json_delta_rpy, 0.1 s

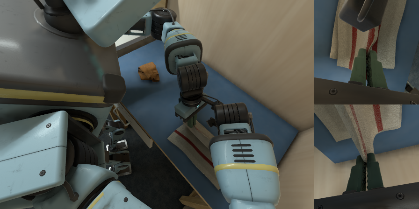R 493 -330 939, 25 -48 -84, 91 42 2, 5. L 414 -160 939, 16 -29 -94, -91 -42 -2, 5. Base. Camera 201 -332 1426, 19 49 -85, 96 -26 6

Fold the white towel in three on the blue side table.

{"right": {"position": {"x": -7.7, "y": -3.2, "z": -15.4}, "grip": 0.00}, "left": {"position": {"x": -7.2, "y": -4.3, "z": -15.4}, "grip": 0.00}}
